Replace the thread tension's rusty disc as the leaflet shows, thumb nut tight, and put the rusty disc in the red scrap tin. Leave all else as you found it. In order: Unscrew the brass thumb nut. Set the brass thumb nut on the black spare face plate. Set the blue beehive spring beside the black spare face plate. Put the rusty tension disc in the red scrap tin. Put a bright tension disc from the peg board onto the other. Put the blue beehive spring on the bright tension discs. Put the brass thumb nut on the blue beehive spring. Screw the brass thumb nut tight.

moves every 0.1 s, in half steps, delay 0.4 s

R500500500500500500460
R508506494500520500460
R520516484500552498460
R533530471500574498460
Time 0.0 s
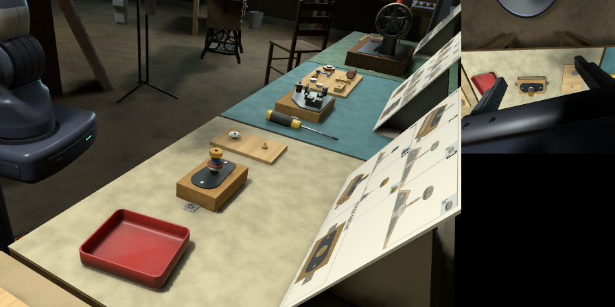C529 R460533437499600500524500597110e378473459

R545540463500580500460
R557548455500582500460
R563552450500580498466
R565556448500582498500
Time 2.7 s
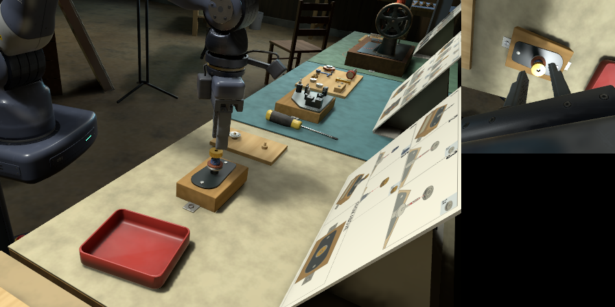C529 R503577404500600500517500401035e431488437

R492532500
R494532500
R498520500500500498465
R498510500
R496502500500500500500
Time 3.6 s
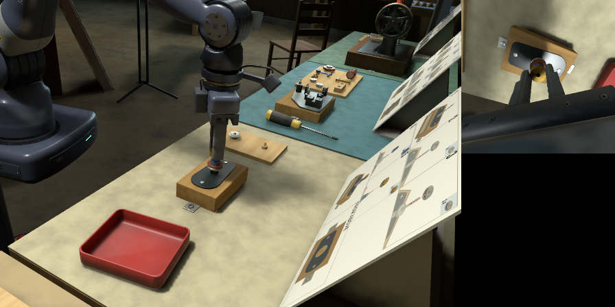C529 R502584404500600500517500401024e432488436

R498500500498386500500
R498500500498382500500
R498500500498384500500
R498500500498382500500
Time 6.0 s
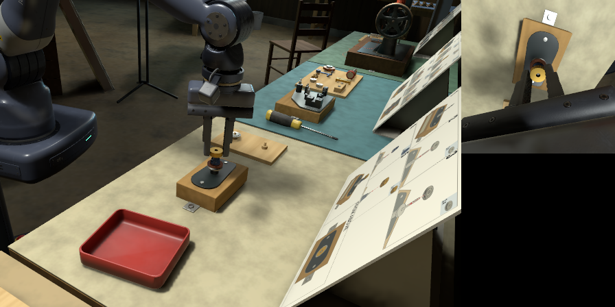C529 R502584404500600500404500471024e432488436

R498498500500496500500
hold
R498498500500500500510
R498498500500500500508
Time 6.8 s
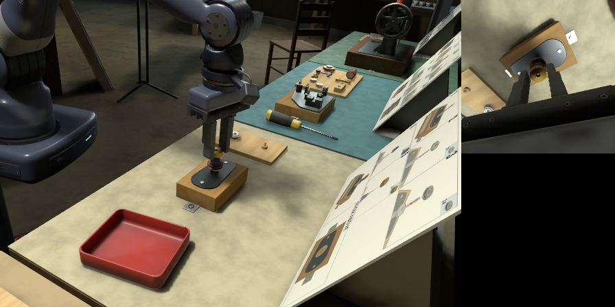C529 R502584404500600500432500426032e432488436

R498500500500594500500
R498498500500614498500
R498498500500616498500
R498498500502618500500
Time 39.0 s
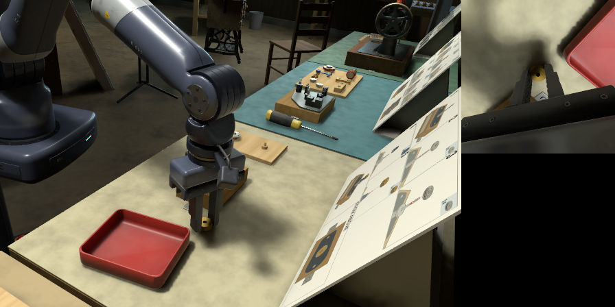C529 R499602375500600500419500441024e439501418

hold
R498478500
R498454500
R498434502
R498424506500500500495
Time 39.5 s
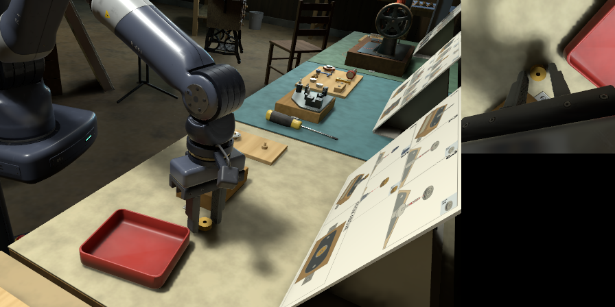C529 R499602375500600500419500441035e439501418

R500430516500498500500
R501440526500494500500
R501454538500492500500
R503468552500490500500
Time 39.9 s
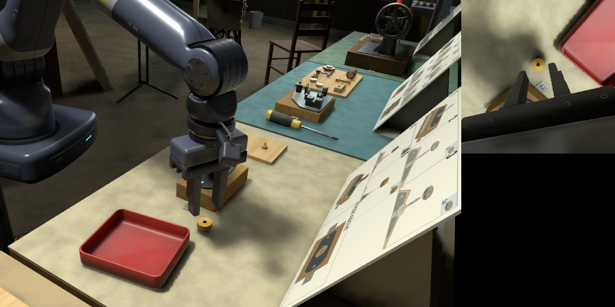C529 R499589375500600500419500441031e436497421

R504482566500488500500
R506490576500486500500
R506498576500486500500
R506506566500486500500
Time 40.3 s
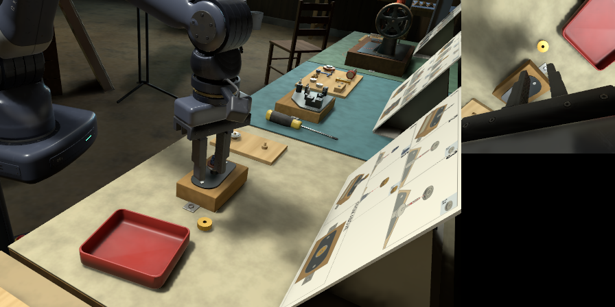C529 R500579383500600500423500436030e432492427

R503514550502490500500
R501522532502494500500
R500530516
R498536506
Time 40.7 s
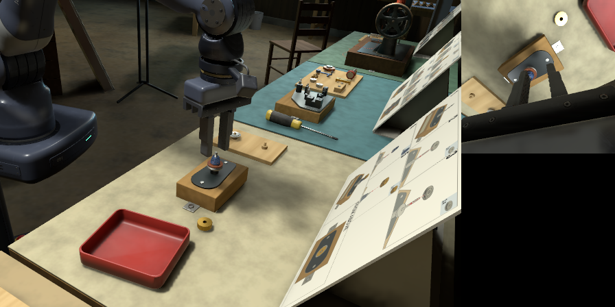C529 R502578399500600499430500428030e431488435

R498532502
R500520500
R500508500
R498502500
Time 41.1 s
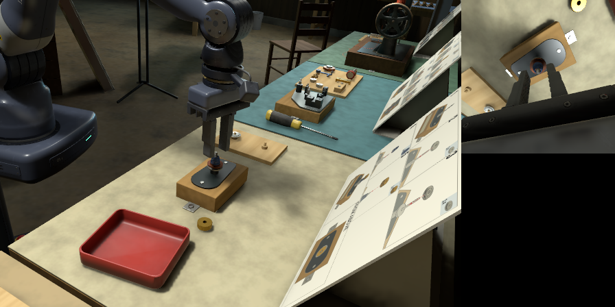C529 R502585404500600500432500427030e432489436

hold
hold
R498498500500500500470
hold
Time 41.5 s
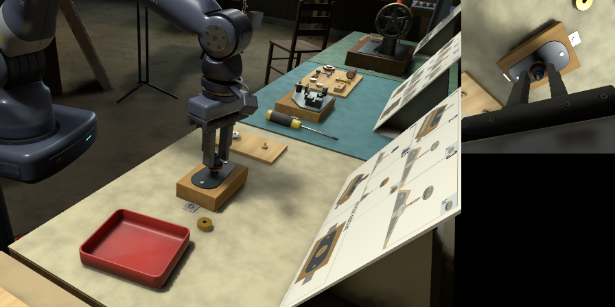C529 R502588404500600500432500427030e433489435

hold
hold
R498496500
R498478500
R498460500
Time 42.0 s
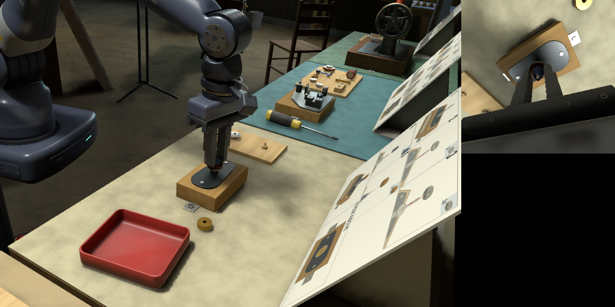C529 R502588404500600500432500427017e433489435

R500458502500498500500
R504464506
R518476518500496500500
R535482529500492500500
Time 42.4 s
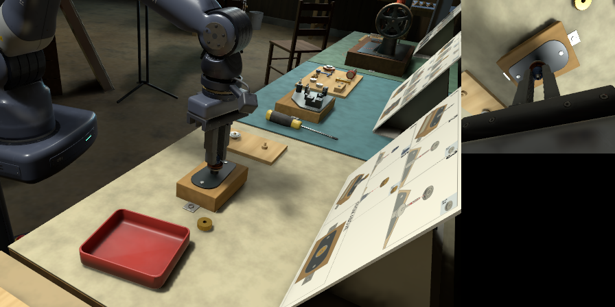C529 R502585404500600500432500427016e432488436

R551492543500488500500
R561498553500484500500
R557508553500484500500
R549518545500488498500
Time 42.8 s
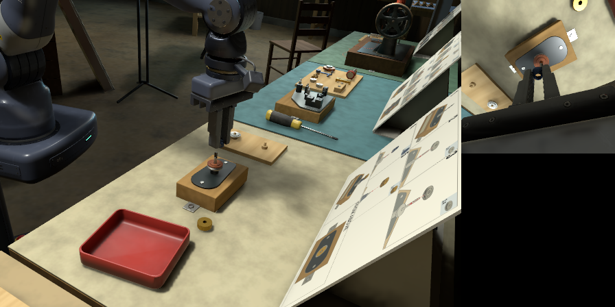C529 R505578407500600500434500425016e433488438

R539532533500490498500
R529546523
R516560516500496500500
R508570508
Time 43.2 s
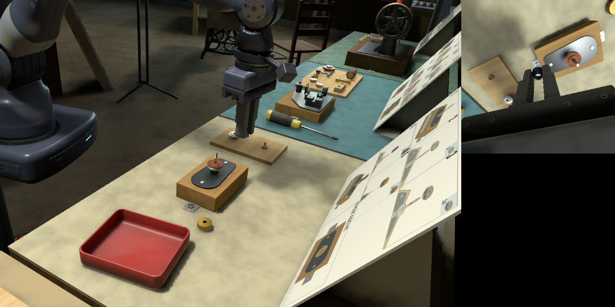C529 R518579417500600500443500418016e441494441

R502564502
R498556500
R498538500
R498524500
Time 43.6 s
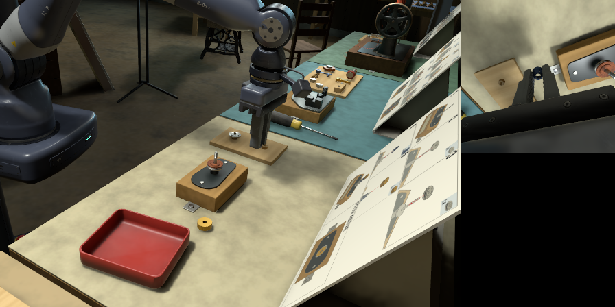C529 R523591422499600500447499415016e448500442

R498510500
hold
hold
R498498500500500500514
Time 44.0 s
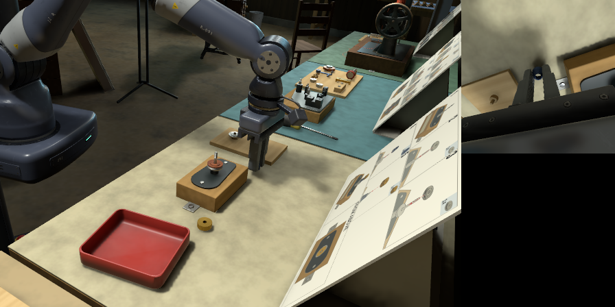C529 R524602422500600500447499415016e451503441

hold
hold
hold
hold
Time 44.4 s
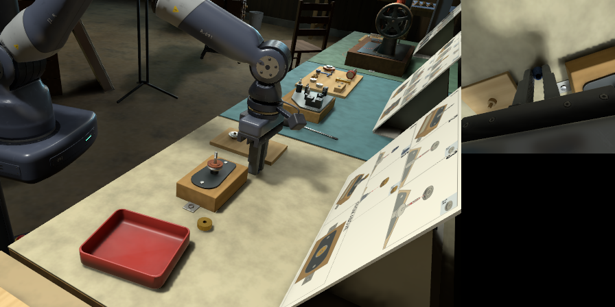C529 R524603422500600500447500415017e451503441

hold
R498476498
R498452498
R496430498
R492422496502500500510
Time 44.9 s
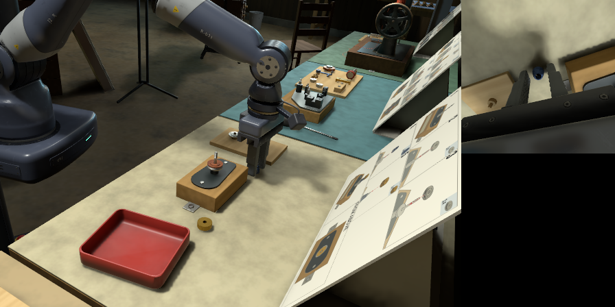C529 R524603423500600500447499416030e451503441

R486426490502502498500
R478442483500506500500
R467454475500508500500
R459466467500510500500
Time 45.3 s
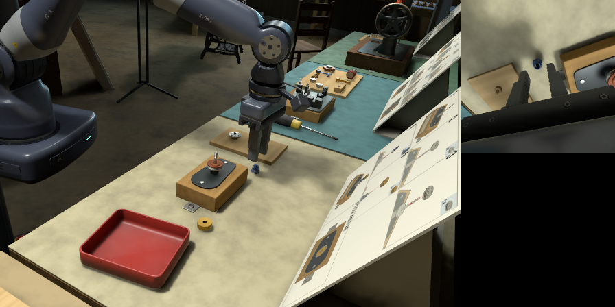C529 R523589422500600500447500415036e447498442

R447480455500512500500
R439492449500514500500
R441502451500514500500
R449508459500512502500
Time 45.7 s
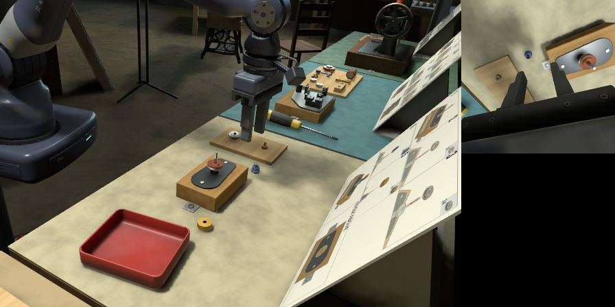C529 R517579417500600500442500419040e440492440

R463516469500508502500
R476526481500504500500
R488536490
R496538498
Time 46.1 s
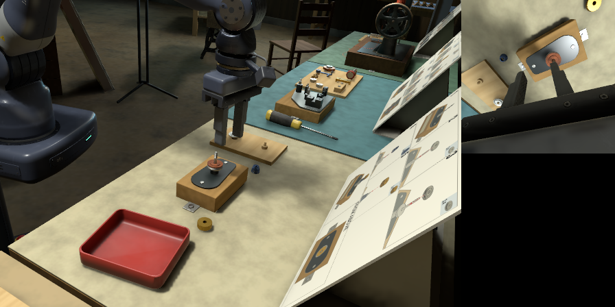C529 R505579406500600500434500425040e432488437

R498534500
R500522500
R500510500
hold
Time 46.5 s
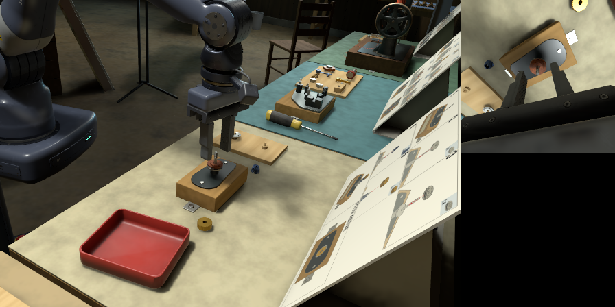C529 R502586404500600501433501426040e433489435

R498500500
hold
R498498500500502500460
R498498500
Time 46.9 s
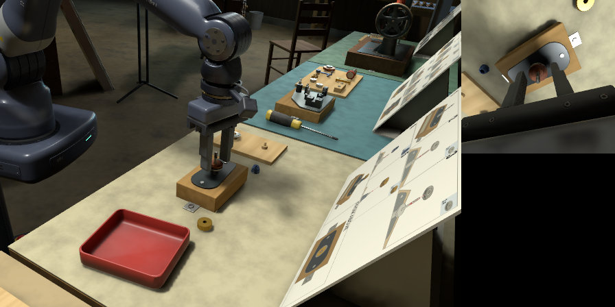C529 R502589404500600500433500426040e434490435

hold
hold
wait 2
R498496500
R498480500
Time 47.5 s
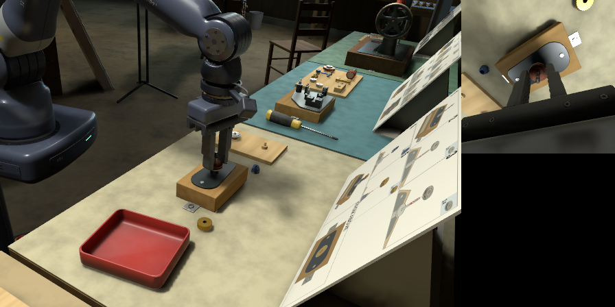C529 R502589404500600500432500427028e434490435

R498462500
R498456500
R496460498
R492470490500502500500
R485480476500506500500
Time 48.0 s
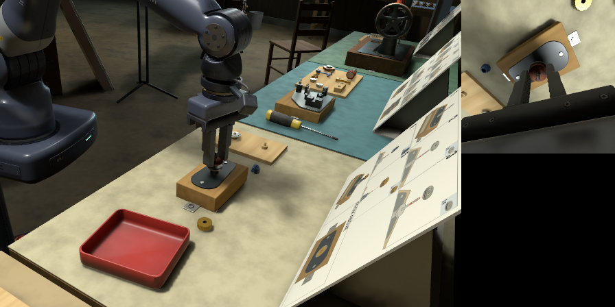C529 R502585404500600500432500427027e432489436

R473486457500510500500
R463490439500516500500
R452496425500520500500
R448498415498522500500
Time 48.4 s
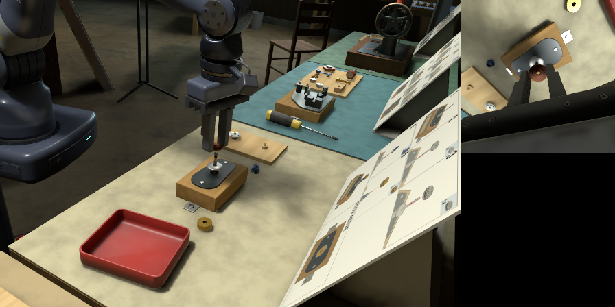C529 R500579401500600500431500428027e430487436

R444500411498522500500
R446502411500522500500
R448508417500522502500
R452514425498520502500
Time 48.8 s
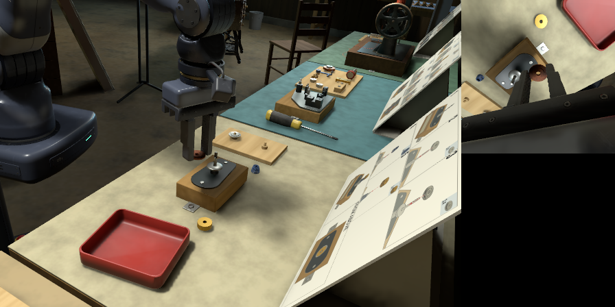C529 R491578386500600500421500439027e426487430

R460522437498516500500
R467530447500514500500
R477536461500510500500
R485538474498506500500
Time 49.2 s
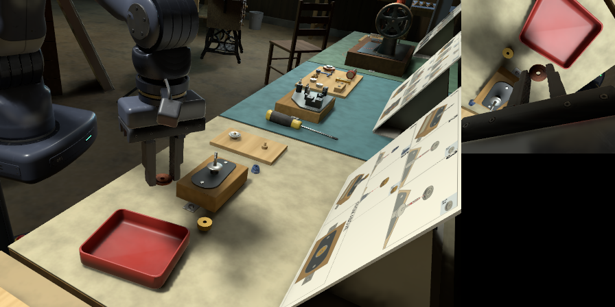C529 R480580367500600500412500452027e423489422

R490534486
R496526496
R498514500
hold
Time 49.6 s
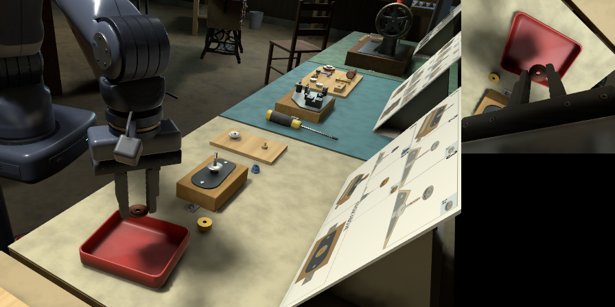C529 R475587358500600500409500459027e423492415

hold
R498516502
R500534502
R500540500500502500500
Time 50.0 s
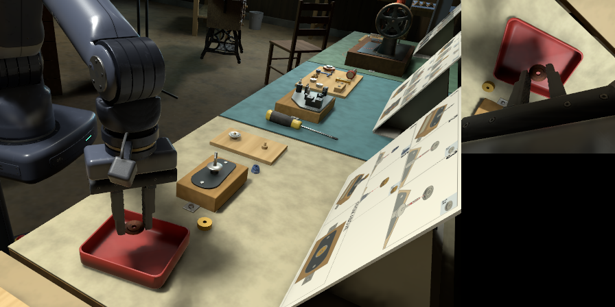C529 R474591357500600500409500459027e424493414

R500536500
R498528500500500498500
R498518500
hold
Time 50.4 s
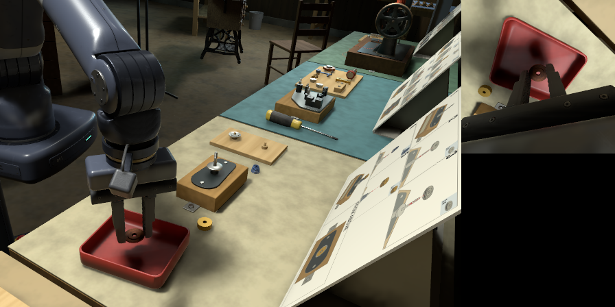C529 R474597357500600500408500460027e425495412

hold
hold
R500500502500500500513
hold
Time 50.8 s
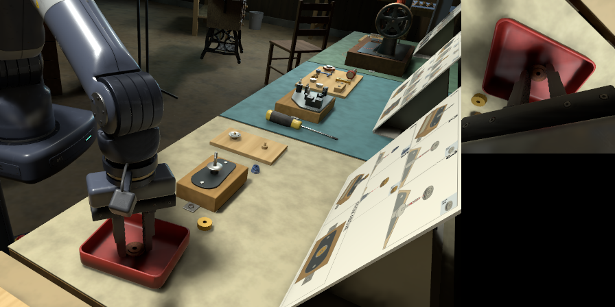C529 R474602357500600500408500460027e426497411

hold
R498498500
hold
hold
hold
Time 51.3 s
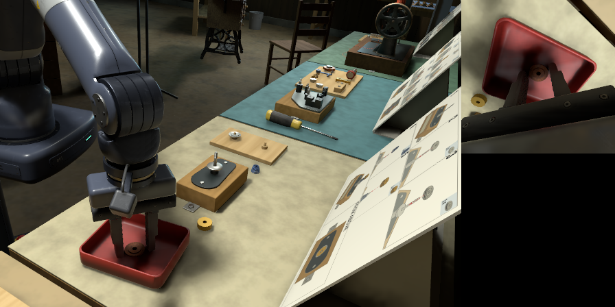C529 R474602357500600500408500460040e427497411

R498476502
R498452502
R500436504
R502434508
R506438518500496500500
R511448532500492502500
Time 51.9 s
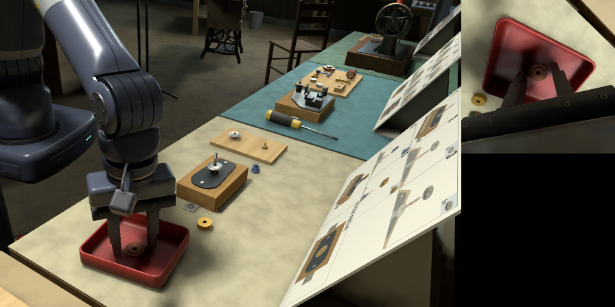C529 R474598357500600500408500460040e425495413

R517456550500488502500
R521466562500484500500
R530474579502480500500
R534484591502478500500
